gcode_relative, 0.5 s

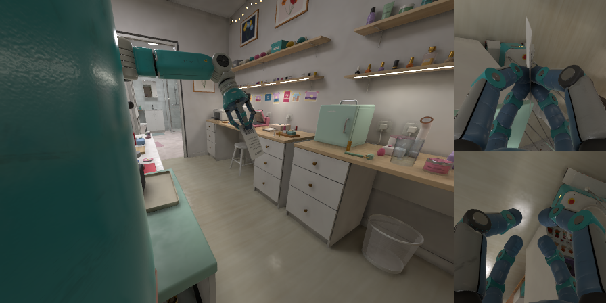R 544 -242 156, 0 0 -100, -90 43 0, 26, tips 0 -20 123, 20 0 123, 0 20 123, -20 0 123. L 445 458 198, 17 -49 -85, 83 -39 39, 2, tips 0 8 122, 7 0 122, 0 -7 121, -8 0 120. Base. Head 57 18. Camera 127 79 275, 51 80 -31, 84 -54 0

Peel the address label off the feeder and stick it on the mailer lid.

T1 G91 G1 X0.0 Y0.0 Z0.0 A0.0 B0.0 C0.0 S26.3
T2 G91 G1 X70.2 Y-96.1 Z1.6 A-0.9 B-0.8 C8.4 S0.0
